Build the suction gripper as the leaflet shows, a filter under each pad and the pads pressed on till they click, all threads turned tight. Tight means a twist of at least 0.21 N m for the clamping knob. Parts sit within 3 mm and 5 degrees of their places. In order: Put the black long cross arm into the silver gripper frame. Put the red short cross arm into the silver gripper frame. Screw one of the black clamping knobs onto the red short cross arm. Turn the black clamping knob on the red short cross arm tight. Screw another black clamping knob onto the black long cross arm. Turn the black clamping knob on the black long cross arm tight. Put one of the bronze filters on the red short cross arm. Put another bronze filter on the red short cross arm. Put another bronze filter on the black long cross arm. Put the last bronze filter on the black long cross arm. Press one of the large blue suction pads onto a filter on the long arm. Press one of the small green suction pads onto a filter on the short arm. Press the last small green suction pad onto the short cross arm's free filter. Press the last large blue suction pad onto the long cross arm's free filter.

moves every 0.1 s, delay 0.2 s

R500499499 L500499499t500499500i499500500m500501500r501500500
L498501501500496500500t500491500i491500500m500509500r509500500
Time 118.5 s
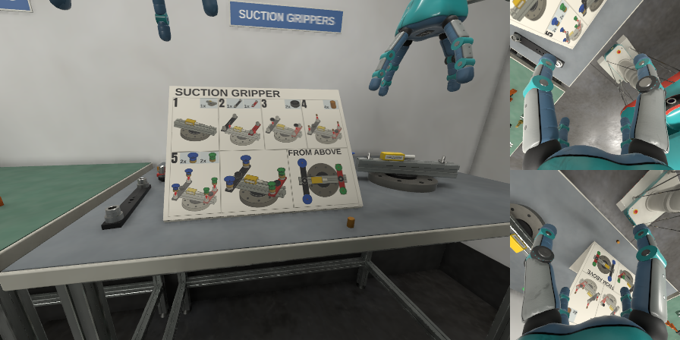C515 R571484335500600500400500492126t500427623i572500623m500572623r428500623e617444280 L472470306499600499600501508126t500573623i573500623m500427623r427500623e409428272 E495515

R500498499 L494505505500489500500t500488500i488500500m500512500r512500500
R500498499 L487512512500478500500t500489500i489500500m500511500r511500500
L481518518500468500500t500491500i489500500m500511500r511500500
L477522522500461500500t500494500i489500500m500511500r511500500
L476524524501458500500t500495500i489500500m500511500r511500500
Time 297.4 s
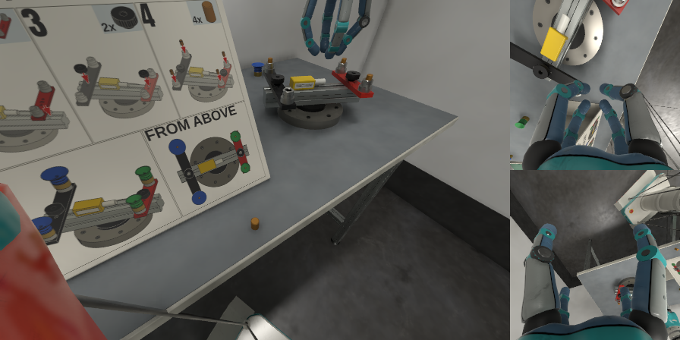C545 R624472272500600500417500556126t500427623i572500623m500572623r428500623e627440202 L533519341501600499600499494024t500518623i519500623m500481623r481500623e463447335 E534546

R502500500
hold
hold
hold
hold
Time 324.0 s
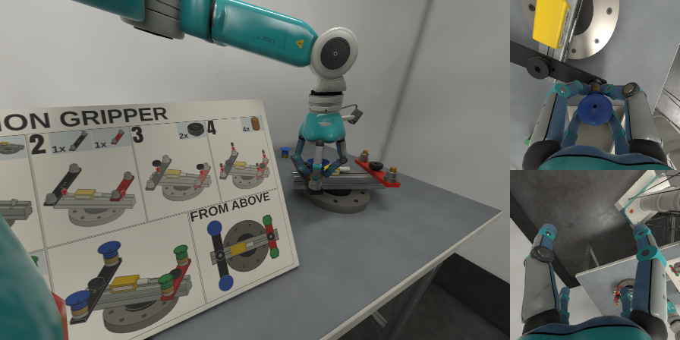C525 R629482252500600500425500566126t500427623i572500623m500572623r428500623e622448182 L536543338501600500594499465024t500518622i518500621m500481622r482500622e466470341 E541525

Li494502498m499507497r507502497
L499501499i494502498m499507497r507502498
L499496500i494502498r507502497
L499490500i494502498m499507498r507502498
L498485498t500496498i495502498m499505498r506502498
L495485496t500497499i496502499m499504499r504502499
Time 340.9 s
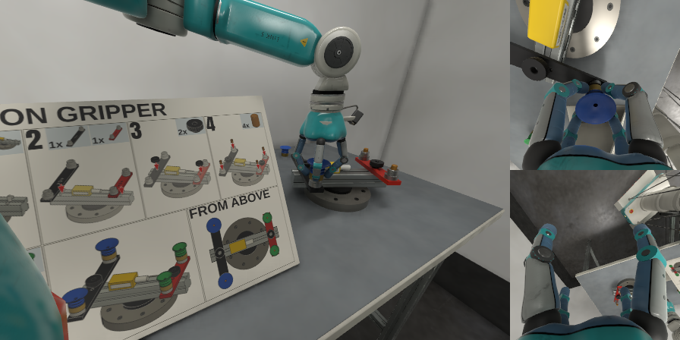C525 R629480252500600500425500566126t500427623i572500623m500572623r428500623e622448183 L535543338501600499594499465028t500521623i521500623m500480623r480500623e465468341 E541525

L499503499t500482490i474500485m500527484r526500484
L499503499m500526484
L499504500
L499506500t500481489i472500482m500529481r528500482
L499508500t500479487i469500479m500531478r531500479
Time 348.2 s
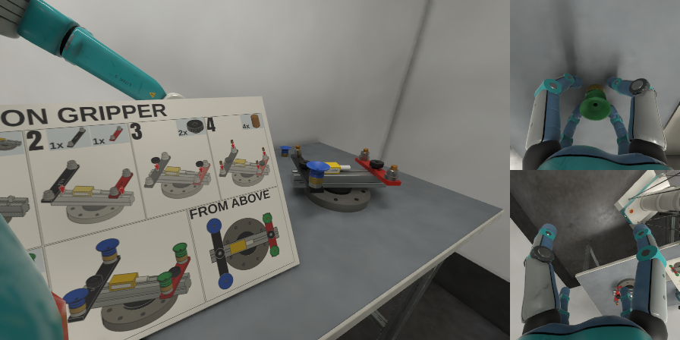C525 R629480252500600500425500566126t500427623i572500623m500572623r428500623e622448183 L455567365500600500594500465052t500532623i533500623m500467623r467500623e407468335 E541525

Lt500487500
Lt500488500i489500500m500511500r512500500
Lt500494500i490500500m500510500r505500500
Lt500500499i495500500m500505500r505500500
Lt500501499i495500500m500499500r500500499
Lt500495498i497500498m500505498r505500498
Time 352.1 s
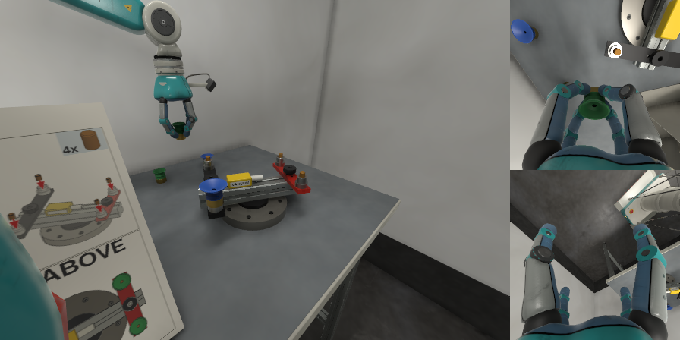C525 R629481252500600500425500567126t500427623i572500623m500572623r428500623e622448181 L456528365500600500594500465021t500516623i518500623m500481623r482500623e401453329 E541525

R495496498 L494497497i492499497m501509496r509499496
Li492499497m501509496r509499496
Li492499497m501509496r509499496
Li492499497m501509496r509499496
Li492499497m501509496r509499496
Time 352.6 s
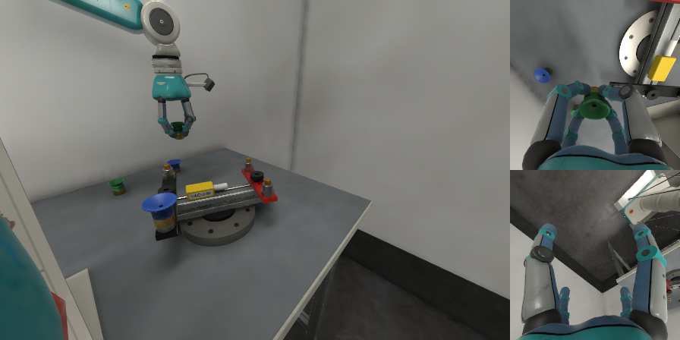C525 R629480252500600500425500566126t500427623i572500623m500572623r428500623e622448183 L455527365500600500594500465021t500516623i518500623m500481623r481500623e398453326 E541525

Li492499497m501509496r509499496
Li492498497m501509496r509499496
Li492498497m501509496r509498496
Li492498497m501509496r509498496
Li492498496m502509496r509498496
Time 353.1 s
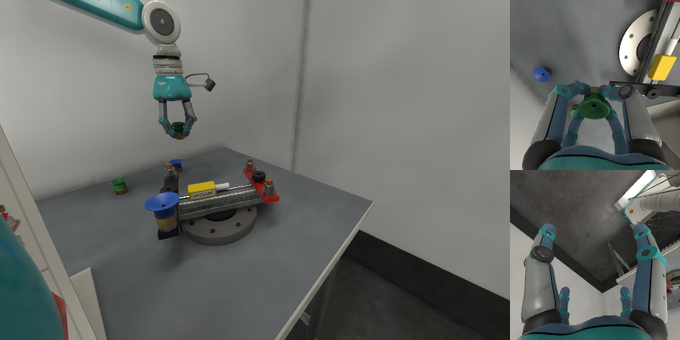C525 R629480252500600500425500566126t500427623i572500623m500572623r428500623e622448183 L455527365500600500594500465021t500516623i518500623m500481623r482500623e398453326 E541525

L503499497i492498496m502509496r509498496 B500500500
L512499490i492498496m502509496r509498496
L523499483i493498497m502509496r509498496
L533500477i493498497m502509496r509498496
L540501473i493498497m502509496r509498496
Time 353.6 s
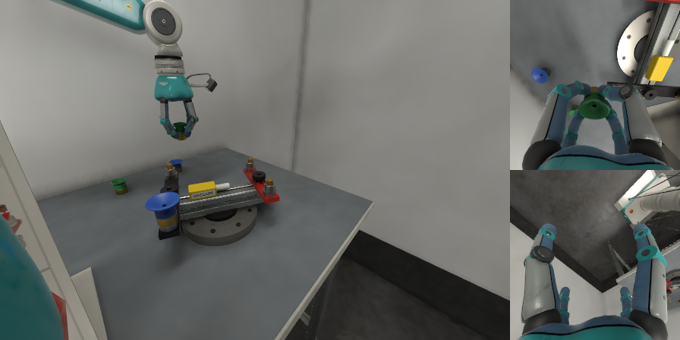C525 R629480252500600500425500567126t500427623i572500623m500572623r428500623e622448183 L459528362500600500594500465021t500516623i518500623m500481623r482500623e400453327 E541525

L542501471i493498497m502510496r509498496
L542501470i493498497m502510496r509498496
L542502470i493498497m502510496r509498496e532505517
L543502470499500499500i493498497m502509496r509498496
L542501470i493498497m502509496r509498496
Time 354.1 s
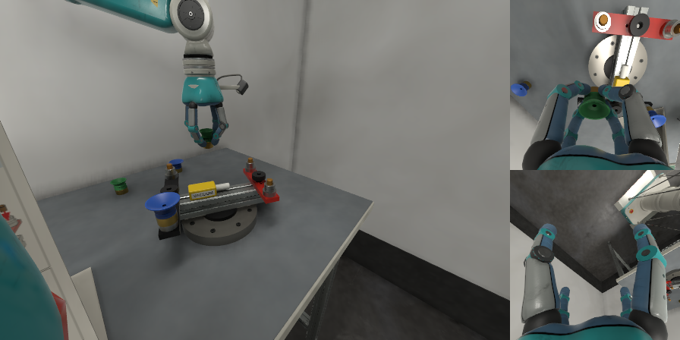C525 R629480252500600500425500566126t500427623i572500623m500572623r428500623e622448183 L480529347499600500594501465021t500516623i518500623m500481623r482500623e413457336 E541525

L541502470i493498497m502510496r509498496
L540503471i493498497m502510496r509498496
L534506475i493498497m502510496r509498496
L521512484i493498497m502510496r509498496
L509514493i493498497m502510496r509498496
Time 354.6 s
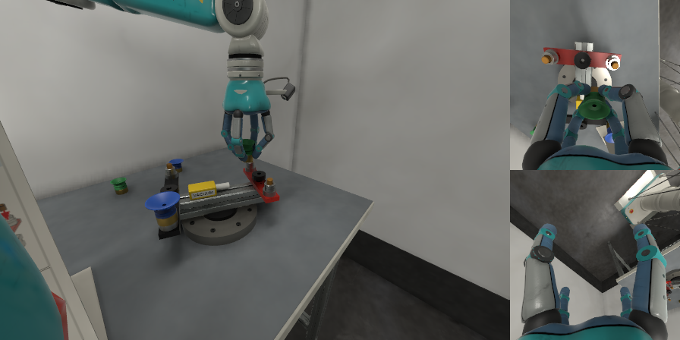C525 R629480252500600500425500567126t500427623i572500623m500572623r428500623e622448183 L503531332500600500594500465021t500516623i518500623m500481623r482500623e434461343 E541525

L502508497i493498497m502510496r509498496
L500501499i493498497m502510496r509498496
Li493498497m502510496r509498496
Li493498497m502510496r509498496
Li493498497m502510496r509498496
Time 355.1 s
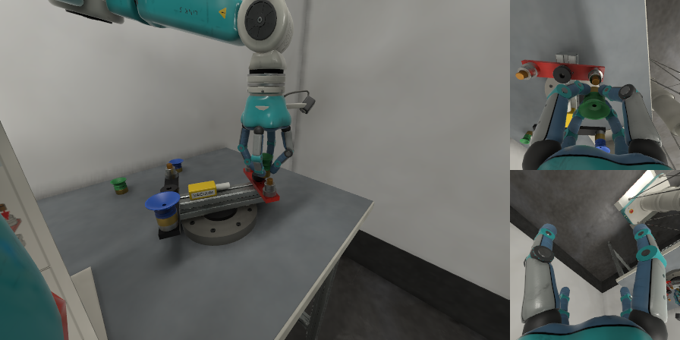C525 R629480252500600500425500566126t500427623i572500623m500572623r428500623e622448183 L507535329500600500594500465021t500516623i518500623m500481623r481500623e438464343 E541525

Li493498497m502510496r509498496
Li493498497m502510496r509498496
Li493498497m502510496r509498496
L501500500t500494497i495498498m502507497r508498497
L505502501t500495498i496499499m502506498r507498498
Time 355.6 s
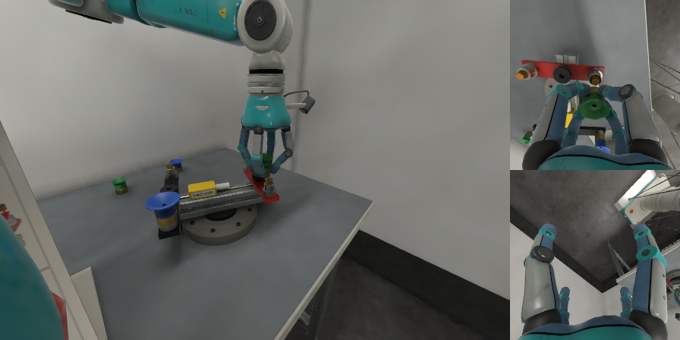C525 R629480252500600500425500566126t500427623i572500623m500572623r428500623e622448183 L507535329500600500594500465021t500516623i518500623m500481623r481500623e438464343 E541525

L507505502500500499500i497499499m502505498r506498498e507501501
L506506501t500496499i497499499m502505498r506498498
L503507500t500496498i496499498m502505497r506498497
L500508499i496499498m502506498r505498498
L499505500i495499498m502506498r505498498
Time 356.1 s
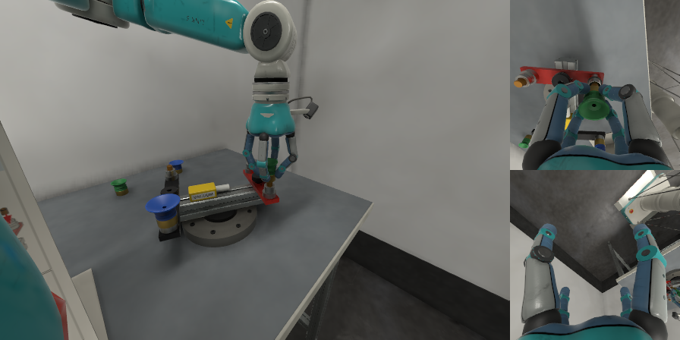C525 R629481252500600500425500566126t500427623i572500623m500572623r428500623e622448182 L510539330501600499594499465024t500517623i519500623m500480623r481500623e441466344 E541525

Li495499498m502506498r505498498
L499499499i496499498m502506498r505498498
Li496499498m502506498r505498498
Li496499498m502506498r505498498
Lt500496498i497499499m502505498r504498498
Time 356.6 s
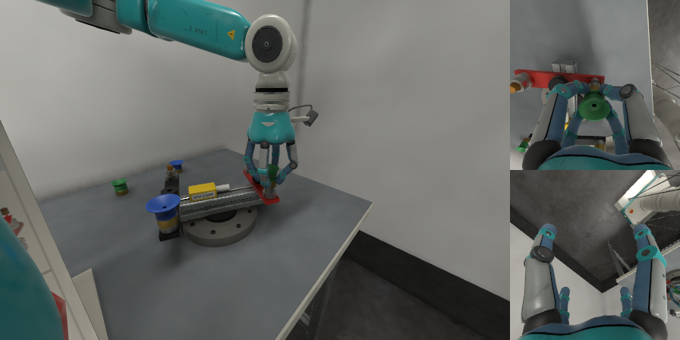C525 R629481252500600500425500567126t500427623i572500623m500572623r428500623e622448182 L509542330501600500594499465025t500517623i519500623m500479623r480500623e441467344 E541525

Li498499499m502505498r504498498
L500499499t500497499m501504499r504499499
Lm501504499r503499499
Lm501504498r503499499
Li498500500m501504499r503499499
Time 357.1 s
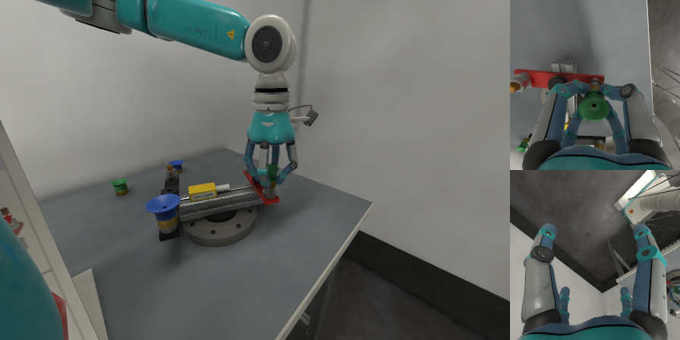C525 R629481252500600500425500567126t500427623i572500623m500572623r428500623e622448182 L509542329501600500594499465026t500518623i520500623m500479623r480500623e441467344 E541525

L499500500m501504499r503499499
Lt500497499m501503499r503499499
L500501500m501504499r503499499
L500502500i499500499m501503499r503499499
L499502499m501503499r503499499
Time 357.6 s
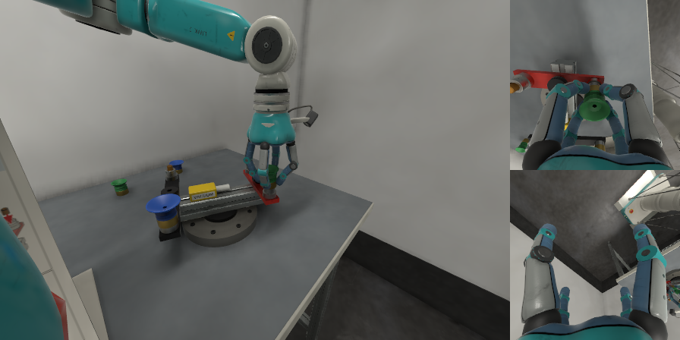C525 R629481252500600500425500566126t500427623i572500623m500572623r428500623e622448182 L509542330501600500594499465026t500518623i520500623m500478624r479500623e441467344 E541525

L499501499
L499501499
hold
hold
hold
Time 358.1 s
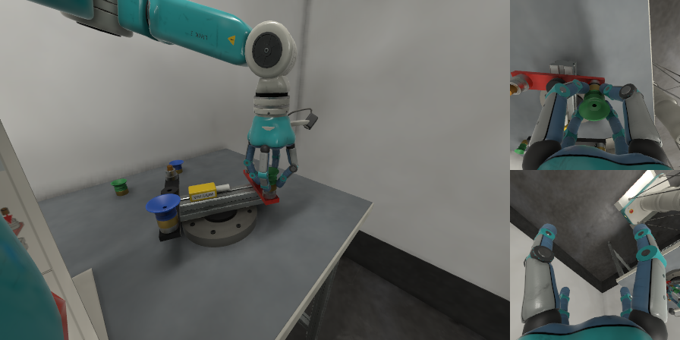C525 R629481252500600500425500566126t500427623i572500623m500572623r428500623e622448182 L510543330501600500594499465026t500518624i520500623m500478624r480500623e441468344 E541525

L499501499t500495498i495499498m501507497r506499498
L500503499t500488494i485499493m501517492r516499492
L500504499t500481489i475499486m501527485r526499485
L499503500t500476485i470499480m501532479r531499479
L499503500t500476485i469499480m501533478r531499479
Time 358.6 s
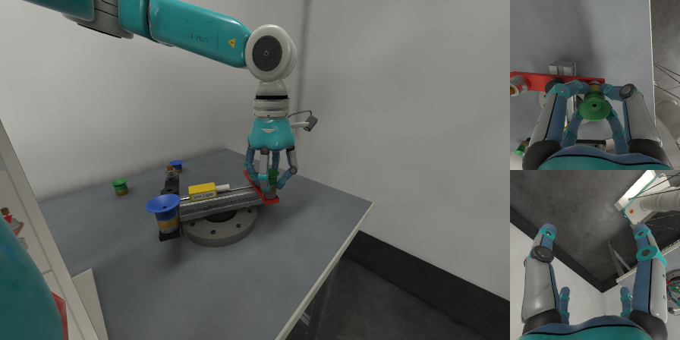C525 R629481252500600500425500566126t500427623i572500623m500572623r428500623e622448182 L510545330501600499594499465024t500517623i519500622m500479623r481500623e441469344 E541525

L499505500t500475484i468499479m501534477r532499478
L499506500i468499478m501534476r533499477
L499509500i468499478m501535476r533499477
L499511500t500474483i467499477m501535475r533499476
L499512500
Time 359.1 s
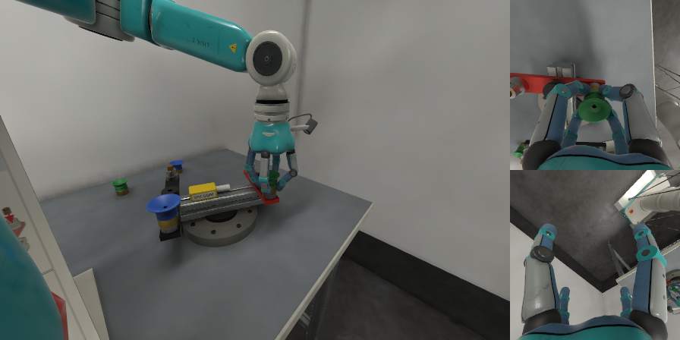C525 R629481252500600500425500566126t500427623i572500623m500572623r428500623e622448183 L510546330501600500594499465023t500516622i518500622m500480622r482500622e442469344 E541525

L499512499i466500476m500536475r534500476
L499511499
L499507499i466500475r534500476
L499502499
L499499499
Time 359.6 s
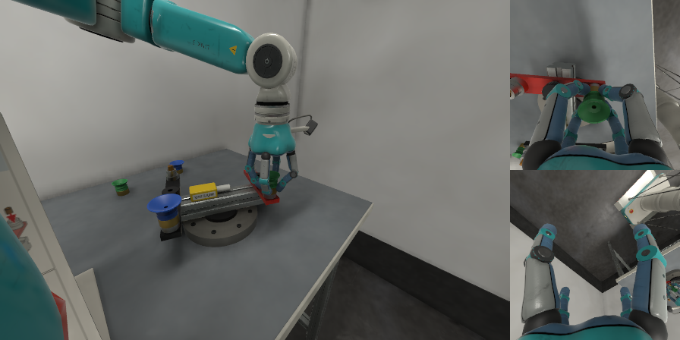C525 R629481252500600500425500566126t500427623i572500623m500572623r428500623e622448183 L510546330502600500594499465022t500516622i518500622m500480622r482500621e442470344 E541525

L499497499
L499496499
L499495499
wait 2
L499497499t500486493i481500490m500520490r520500490
Lt500499500i499500500m500501500r501500500
L499498499t500502500i501500500m500499500r499500500
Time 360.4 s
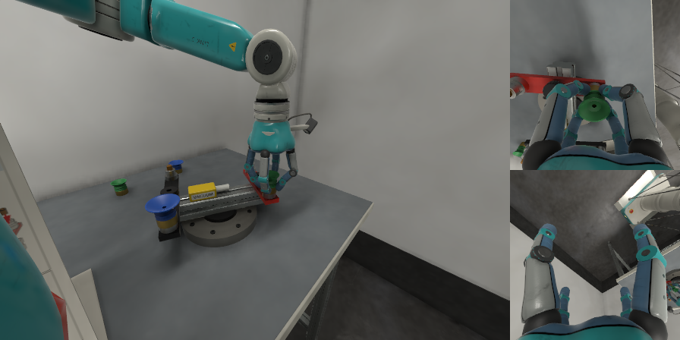C525 R629481252500600500425500566126t500427623i572500623m500572623r428500623e622448182 L510545329501600499594499465023t500516622i518500622m500480622r482500622e441469344 E541525

Lt500503500i502500500m500498500r498500500
Lt500503499i503500499m500497499r497500499
Lt500509500i508500500m500492500r492500500
Lt500511500i512500500m500489500r488500500
Li509500501m500492501r491500501
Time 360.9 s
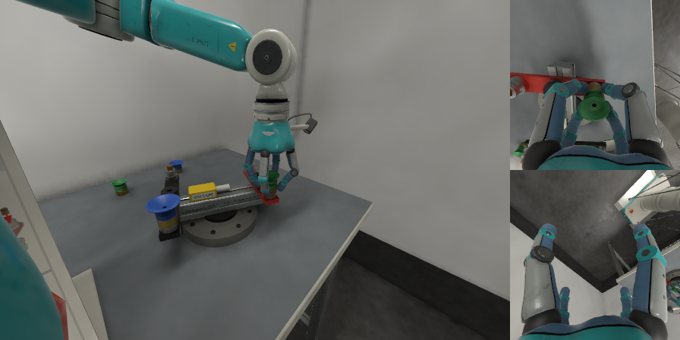C525 R629481252500600500425500566126t500427623i572500623m500572623r428500623e622448182 L510545330501600499594499465032t500522623i523500622m500476623r478500622e441469344 E541525

Lt500505500m500496500
Lt500502500
Lt500501500
hold
hold
L499487499
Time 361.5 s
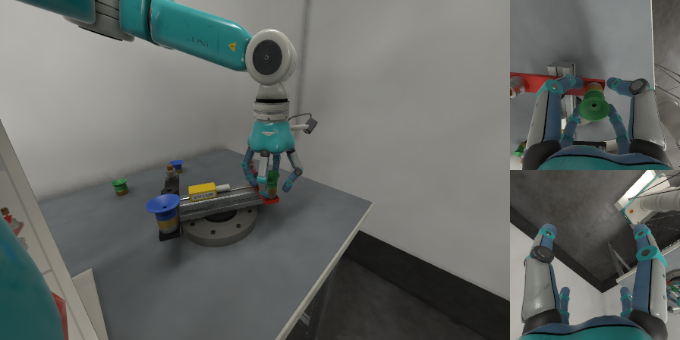C525 R629481252500600500425500566126t500427623i572500623m500572623r428500623e622448182 L510545330501600500594499465049t500531623i531500623m500469623r469500623e441469344 E541525

L499473500
L495460501
L487456502t500501500i501500500m500499500r498500500
L473465507
L459479512
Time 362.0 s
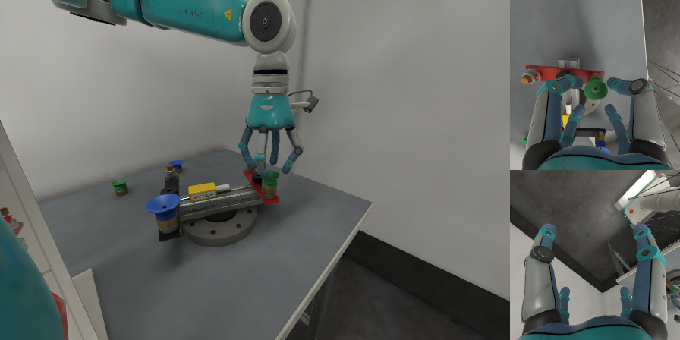C525 R629481252500600500425500566126t500427623i572500623m500572623r428500623e622448182 L508533330501600500594499465049t500531623i531500623m500469623r469500623e439464343 E541525

L450495515i501500500
L448505515
L449509515
L449509516
L449510516501500501500
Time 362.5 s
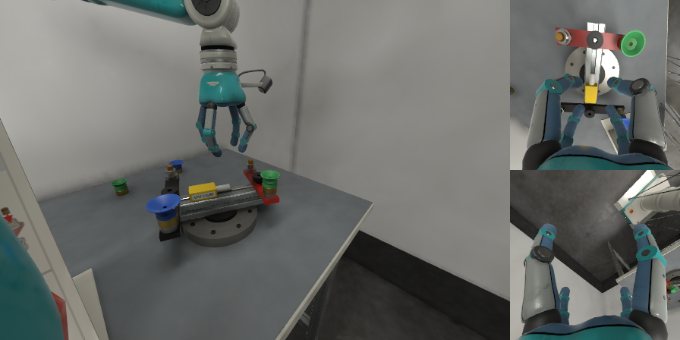C525 R629481252500600500425500566126t500427623i572500623m500572623r428500623e622448182 L485528337501600499594499465051t500532623i533500623m500468623r467500623e417458338 E541525

L449510515
L448509515
L448509515
L449509516
L449510516
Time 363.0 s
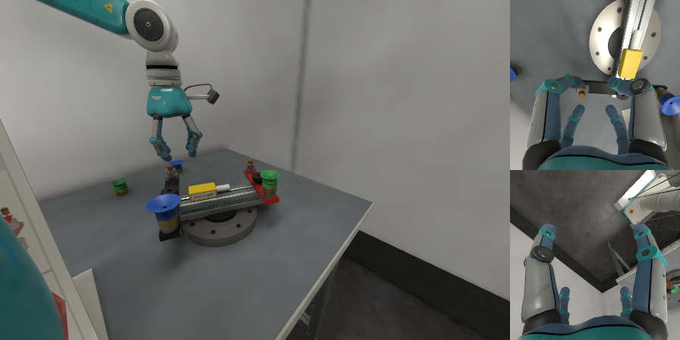C525 R629481252500600500425500566126t500427623i572500623m500572623r428500623e622448182 L455534347501600500594499465051t500532623i533500623m500468623r467500623e393452321 E541525

L449510515e484495479
L449509515
L449509516
L448510515500500501500
L449511515
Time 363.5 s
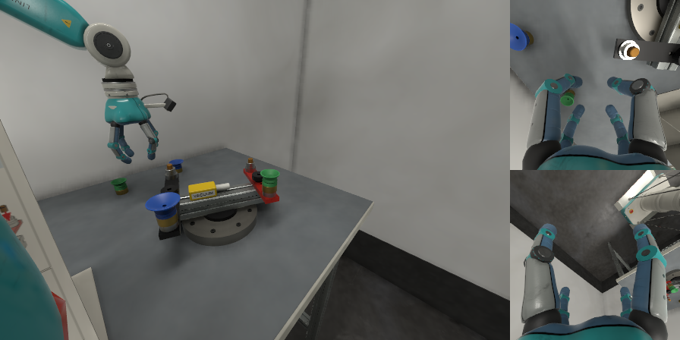C525 R629481252500600500425500567126t500427623i572500623m500572623r428500623e622448183 L431539355501600500594499465051t500532623i533500623m500468623r467500623e386449312 E541525

L452512515
L463518511
L477525507
L489526504
L496522501
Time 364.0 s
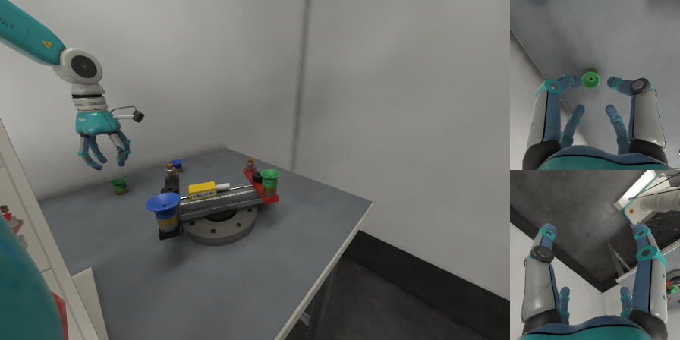C525 R629481252500600500425500566126t500427623i572500623m500572623r428500623e622448183 L407547362501600500594499465051t500532623i533500623m500468623r467500623e384448310 E541525

L499512499
hold
hold
L500499500
hold
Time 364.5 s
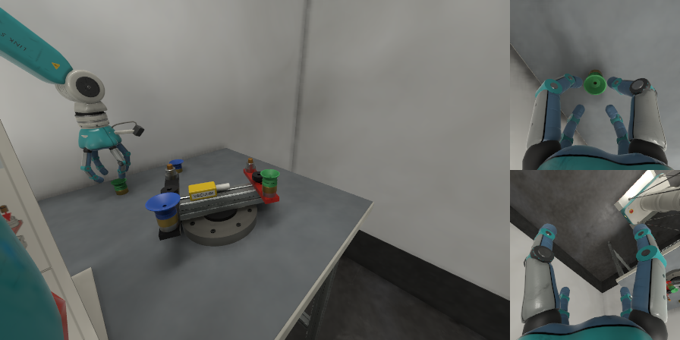C525 R629481252500600500425500566126t500427623i572500623m500572623r428500623e622448183 L406555363500600500594500465051t500532623i533500623m500468623r467500623e386451314 E541525

hold
hold
L502508500
L504517502
L503522502
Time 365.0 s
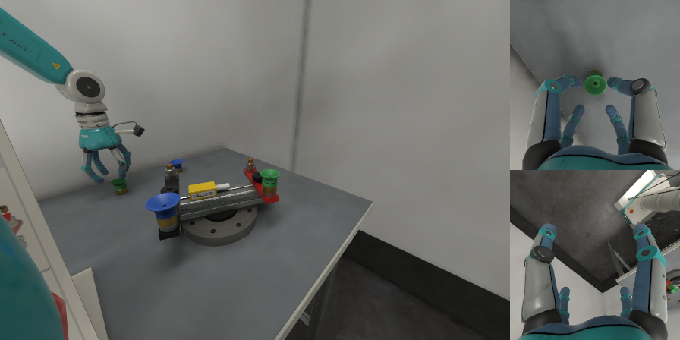C525 R629481252500600500425500566126t500427623i572500623m500572623r428500623e622448183 L406557363500600500594500465051t500532623i533500623m500468623r467500623e387452315 E541525

L502521501
L500517499
L499511499
L499505500
L500501500
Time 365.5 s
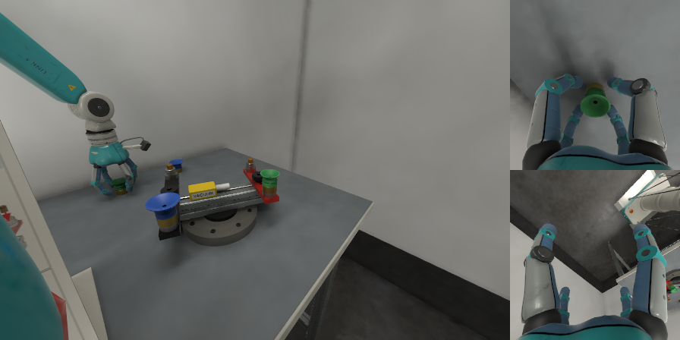C525 R629481252500600500425500566126t500427623i572500623m500572623r428500623e622448183 L407567364500600500594500465051t500532623i533500623m500468623r467500623e390457320 E541525

hold
Lt500496500i496500500m500504500r504500500
Lt500488500i488500500m500512500r512500500
Li488500500r512500500
Lt500488500i488500500m500512500r512500500
Lt500498499i496500499m500503499r504500499
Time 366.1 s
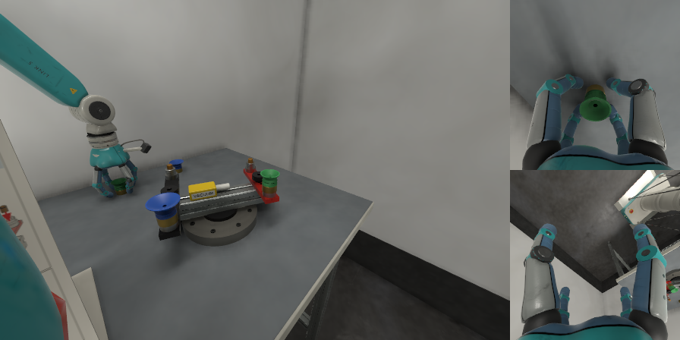C525 R629481252500600500425500566126t500427623i572500623m500572623r428500623e622448183 L407567364500600500594500465044t500529623i530500623m500471623r470500623e390457321 E541525

Lt500495498i492500497m500508497r508500497
Lt500495497i492500496m500508496r508500496
Lt500494498r508500497
Lt500495499i495500498m500506498r506500498
Lt500496499m500505498
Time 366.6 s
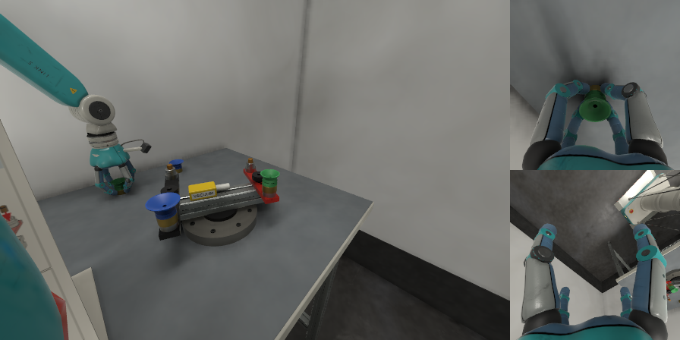C525 R629481252500600500425500566126t500427623i572500623m500572623r428500623e622448183 L407567364500600500594500465026t500519622i519500622m500480622r480500622e390457321 E541525

hold
L500497499
L500488499
L500476500
L504463499
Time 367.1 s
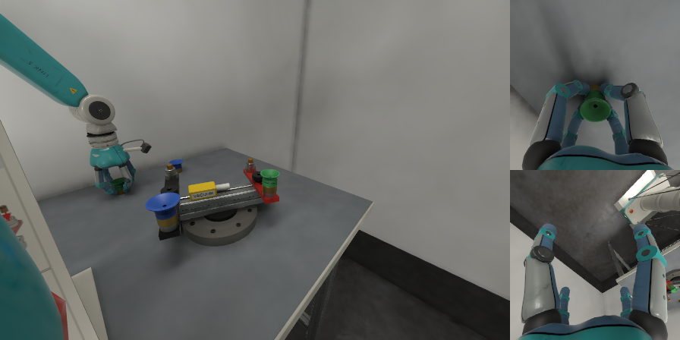C525 R629481252500600500425500566126t500427623i572500623m500572623r428500623e622448183 L407567364500600500594500465025t500519623i519500622m500481622r480500623e390457321 E541525

L510456498
L522458497
L534466497
L543477497
L548485496
